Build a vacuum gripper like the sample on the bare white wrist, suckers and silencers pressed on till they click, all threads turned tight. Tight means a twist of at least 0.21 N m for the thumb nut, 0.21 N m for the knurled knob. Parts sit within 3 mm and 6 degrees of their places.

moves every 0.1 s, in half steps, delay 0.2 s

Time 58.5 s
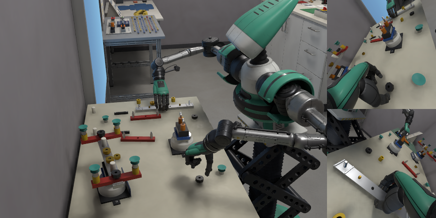C526 R499696647500600500519500402030t515523625i521568626m504568625r487565622l472566609e564636708 L530686498501600501571500430031t515485625i515422626m506457574r490460566l479461560e626635459

Rr501494498
R502496500t503534486i500482494m501488496l500499500
R502478500t503534487
R500454498l500499500
R499426492500502500500
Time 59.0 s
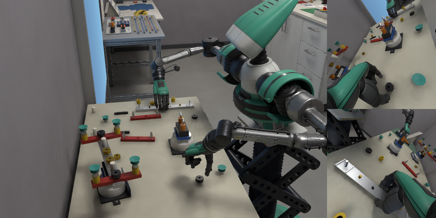C526 R499695648500600500519500402026t516526624i521567625m504566625r488565622l473563609e564636708 L530686499501600501571500430031t515485625i515422626m506457574r490460566l479461560e626635459

R497406484500506500500
R492400463500516500500
R488406441500526500500
R487422421500534500500
R488436407500540500500
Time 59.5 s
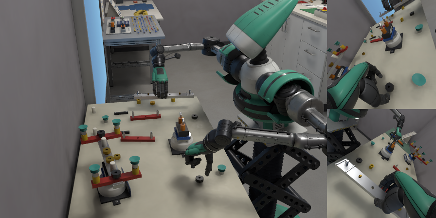C526 R498675642500600500511500401026t517526624i521567625m504566625r488564622l473563609e564635708 L530686499501600501571500430031t515485625i515422626m506457574r490460566l479461560e626635459

R491448397500546500500
R493456393498548500500e451482483
R497462392498550502500t500534486e445476478
R503464390498552502500e438470472
R509468390500554500500e428466461
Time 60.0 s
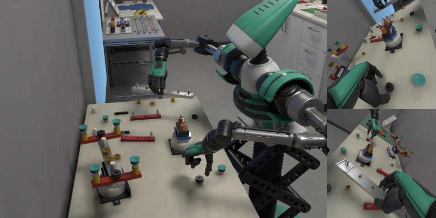C526 R496661617501600501473501404026t517526624i521567625m504566625r488564622l473563609e553632705 L530686499501600501571500430031t515485625i515422626m506457574r490460566l479461560e626635459

R513470391500554500500e423458445
R517472389500556502500e418450435
R525474389500556502500e416438412
R533476392500556502500e421432397
R537478394498558502500e432424379
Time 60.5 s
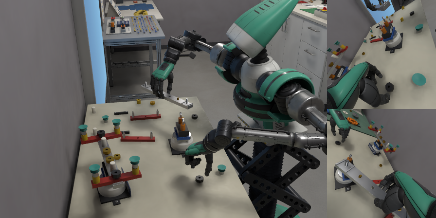C526 R501654589501600501431501428026t517526624i521567625m504566625r488564622l473563609e535622692 L530686499501600501571500430031t515485625i515422626m506457574r490460566l479461560e626634459

R543484397498558500500
R546492403498554500500
R543508421500544500500
R536522442500534500500
R520532469500520500500e492490445
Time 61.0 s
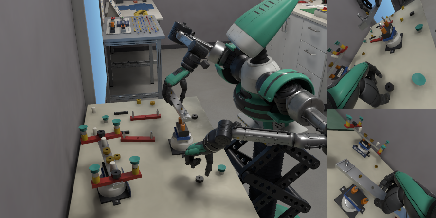C526 R513651563501600500405501469026t517526624i521567625m504566625r488564622l473563609e520605659 L530686498501600501571500430031t515485625i515422626m506457574r490460566l479461560e626634459

R509532491e496502476
R502520500e498502498
Rt499534487r500496499
hold
hold
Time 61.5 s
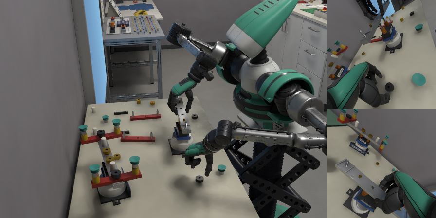C526 R517658557501600501402501481026t517526624i521567625m504566625r488564622l473563609e518602645 L530686499501600501571500430031t515485625i515422626m506457574r490460566l479461560e626634459

hold
R502500502498496500500
R502504502498494500500
R502508500
R502508500500498500500m500488495r501494498
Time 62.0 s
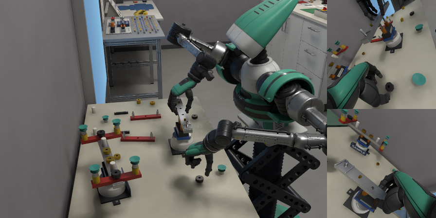C526 R517658557501600500402501479026t516526624i521567625m504566626r487565622l473563609e518602645 L530686498501600501571500430031t515485625i515422626m506457574r490460566l479461560e626634459

R502508500500498500500
R502508500500498500500
R500510500500498500500
R500508500
R502508502
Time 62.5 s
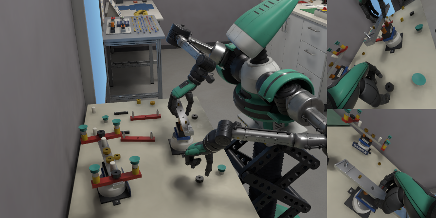C526 R517661557501600500403501477026t516526624i521567625m504566625r488565622l473563609e517604646 L530686498501600501571500430031t515485625i515422626m506457574r490460566l479461560e626634459

R502508500
R502510500
R500510500
R502508500
R502506500
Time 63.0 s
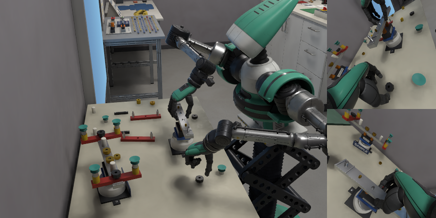C526 R517664557501600500403501477026t516526624i521567625m504566625r488565622l473563609e516605645 L530686498501600501571500430031t515485625i515422626m506457574r490460566l479461560e626634459

R502504500
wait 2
Rt499518495i500491498m501494498r500498499
Rt500499500i500499500m500499500r500499500
Ri500501500m500501500r500501500l500501500
Rt500499500i500501500m500501500r500502500l500502500
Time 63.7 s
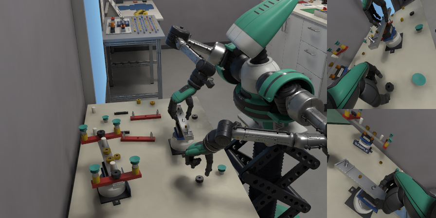C526 R517665557501600500403501477027t516525624i521567625m504566625r488565622l473563609e516606645 L530686498501600501571500430031t515485625i515422626m506457574r490460566l479461560e626634459

Rt500499500i500502500m500502500r500503500l500503500
Rt500498500i500502500m500503500r500503500l500504500
Rt499492500i500509500m500509500r500509500l500512500
R498496502i500509500r500509500l500513500
R494480500500498500500t499495500i500505500l500510500
R486462497500496500500t500499500i499500500
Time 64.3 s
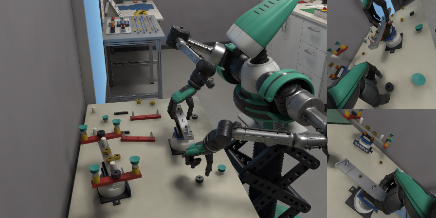C526 R517666557501600500403501477037t516521625i521573626m504572626r488570622l473569609e516606645 L530686499501600501571500430031t515485625i515422626m506457574r490460566l479461560e626634459

R461452489500488500500i500498500
R433450484500478500500t500501500i500499500e505498518
R411456478500472500500e501504514
R401462478500470500500e495514508
R395464475498468502500e492518499
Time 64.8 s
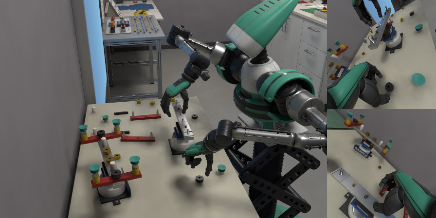C526 R510657555501600500405501468046t515516625i521577626m504577626r488577622l473579609e517605648 L530686498501600501571500430031t515485625i515422626m506457574r490460566l479461560e626634459

R395470475498466502500e491518489
R396470473498466502500
R396474473500466502500
R394474473498466502500
R394482473498468502500
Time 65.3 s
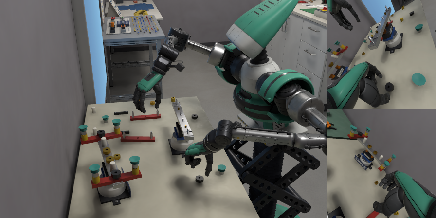C526 R484648547502600500418502442045t515517625i521577626m504577626r488577622l473579609e515609646 L530686499501600501571500430031t515485625i515422626m506457574r490460566l479461560e626635459

R398492473498468502500
R407504476500470502500
R431526481500478502500e500524440
R457544487498486504500e496526466
R480548495e494522494
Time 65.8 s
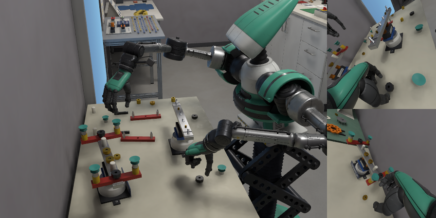C526 R457644539501600500439501421045t515517625i521577626m504577626r488577622l473579609e513616629 L530686499501600501571500430031t515485625i515422626m506457574r490460566l479461560e626635459

R494540498500498502500
R500522500
R500508500500500500500
R500500500
hold
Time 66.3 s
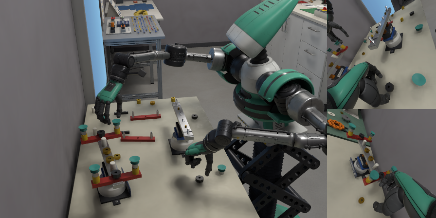C526 R451654537500600500444500417045t515517625i521577626m504577626r488577622l473579609e512621625 L530686499501600501571500430031t515485625i515422626m506457574r490460566l479461560e626634459

hold
Rt500497501i499504501m500495498r500499499
Rt500488501i498514501m501480487r500486494l501494500
Rt500479500i496523499m501472471r501470478l504475492
Rt500476498i495522497m502474458r502467459l507460470
Rt500482497i496515497m501487465r502480456l505469456
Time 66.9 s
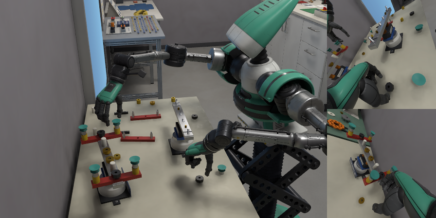C526 R451654537500600500444500417051t515509626i520587627m505563617r488568618l473575609e512621625 L530686498501600501571500430031t515485625i515422626m506457574r490460566l479461560e626634459

Rt500491498m501496483r501493472l502487463
Rm501499493l500499483
Rm500500496r500500498l500502494
Rt500503501i500497501r500501496l500501496
Rt500508502i500492502
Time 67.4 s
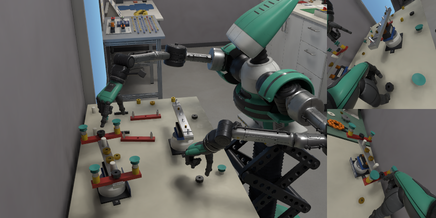C526 R451654537500600500444500417072t515488623i515606624m506543577r490540570l479538563e512621625 L530686498501600501571500430031t515485625i515422626m506457574r490460566l479461560e626634459

Rt500511501i500489501r500500497
Rt500512501i500488501
Rt500510500i500488500
Rt500510500i500488500
Rt500510500i500489500
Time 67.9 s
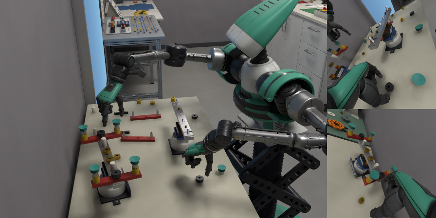C526 R451654537500600500444500417052t515501625i515592625m506544574r490540566l479539559e512621625 L530686498501600501571500430031t515485625i515422626m506457574r490460566l479461560e626634459

Rt500510500i500495500
Rt500508500i500495500
Rt500501500i500495500
Rt501512498i501483497m500500498r500500497l500500498
Rt500501500i500499500m501500500r500500499l501500500
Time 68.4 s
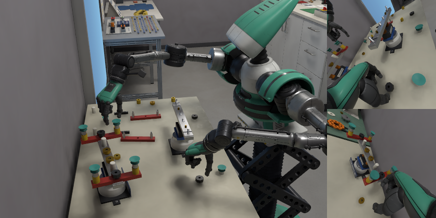C526 R451654537500600500444500417032t515515625i515579625m506544574r490540566l479539559e512621625 L530686498501600501571500430031t515485625i515422626m506457574r490460566l479461560e626634459

Rm500500501r500500501
Rl500500501
Rt500499500r500500501l500500501
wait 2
R502514500
R502534500
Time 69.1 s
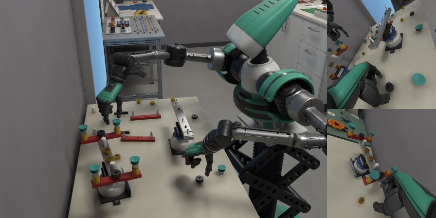C526 R451654537500600500444500417029t515517625i515577625m506544574r490540566l479539560e512621625 L530686498501600501571500430031t515485625i515422626m506457574r490460566l479461560e626634459

R500556500
R498572502
R500584500
R500588500e495534508
R502580500
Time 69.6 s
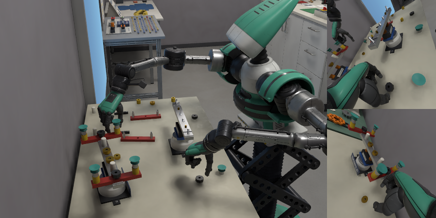C526 R451667537500600500444500417029t515517625i515577625m506544574r490540566l479539560e511626627 L530686498501600501571500430031t515485625i515422626m506457574r490460566l479461560e626634459

R500566500
R502548500
R502534500
R500518500
R500506500
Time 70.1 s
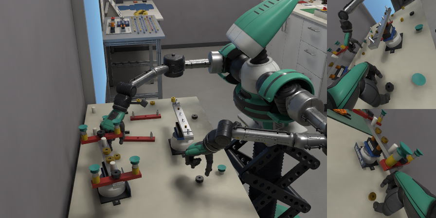C526 R452684537500600500444500417029t515517625i515577625m506544574r490540566l479539560e510634628 L530686498501600501571500430031t515485625i515422626m506457574r490460566l479461560e626634459

hold
hold
R500516502t500504500i500497500
R500534502t500506500i500495500
R500544500t500506500i500495500
R500540498t500505500i500495500
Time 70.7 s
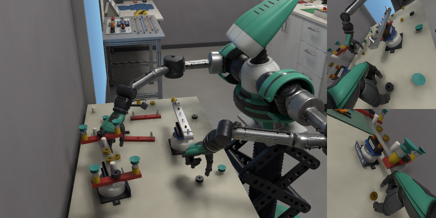C526 R451687537500600500444500417028t515517625i515576625m506544574r490540566l479539560e510636628 L530686498501600501571500430031t515485625i515422626m506457574r490460566l479461560e626634459

R500526500t500505500i500495500
R500514502t500505500i500495500
Rt500505500i500495500
Rt500505500i500495500
Rt500500499i500497500
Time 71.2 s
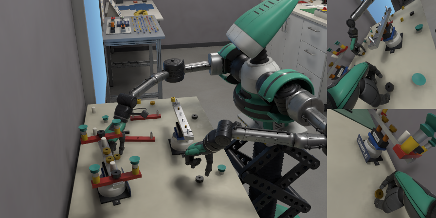C526 R451695537500600500444500417015t515526625i516569626m506544574r490540566l479539560e511640628 L530686498501600501571500430031t515485625i515422626m506457574r490460566l479461560e626634459

Rt500506498i500493498m500500499r500500499l500500499
Rt501513496i501487496m500500497r500500497l500500497
Rt501519495i502483495l501500497
R500494500t502518495m500500497r500500497
R500476500i503484495m500500497r500500497l501501497
